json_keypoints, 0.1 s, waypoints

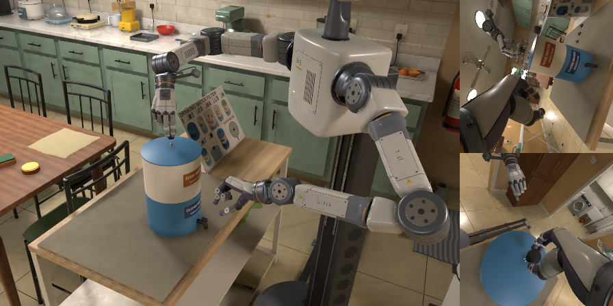R 514 -170 1187, 0 0 -100, 26 97 0, 28, tips 15 25 124, 24 69 125, 6 69 125, -10 43 56, -22 42 51. L 436 139 1080, 65 -17 -74, -16 92 -35, 13, tips 15 -28 124, 15 -67 126, 6 -44 74, -10 -40 66, -22 -39 59. Base. Camera 722 1020 1776, -29 -82 -49, -95 32 3
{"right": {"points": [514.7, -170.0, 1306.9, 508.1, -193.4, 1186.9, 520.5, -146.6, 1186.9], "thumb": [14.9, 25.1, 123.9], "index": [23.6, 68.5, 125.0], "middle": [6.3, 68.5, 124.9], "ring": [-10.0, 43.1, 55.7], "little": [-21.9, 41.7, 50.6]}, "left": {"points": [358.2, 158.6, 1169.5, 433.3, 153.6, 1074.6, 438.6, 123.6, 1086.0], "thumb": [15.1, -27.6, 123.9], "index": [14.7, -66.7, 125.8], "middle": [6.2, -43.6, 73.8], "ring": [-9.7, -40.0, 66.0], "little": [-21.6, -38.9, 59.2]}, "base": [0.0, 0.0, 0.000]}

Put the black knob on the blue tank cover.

{"right": {"points": [516.0, -170.5, 1293.0, 511.2, -186.6, 1173.0, 520.1, -154.3, 1173.0], "thumb": [16.0, 38.3, 120.7], "index": [22.7, 61.7, 123.4], "middle": [6.2, 62.7, 123.0], "ring": [-10.1, 43.3, 55.6], "little": [-20.9, 40.0, 52.1]}, "left": {"points": [359.5, 158.4, 1169.2, 434.3, 153.6, 1074.1, 439.8, 123.5, 1085.5], "thumb": [15.1, -27.5, 123.9], "index": [14.5, -67.1, 125.2], "middle": [6.1, -43.9, 73.3], "ring": [-9.8, -39.9, 65.9], "little": [-21.3, -39.0, 58.9]}, "base": [0.2, 0.3, 0.000]}
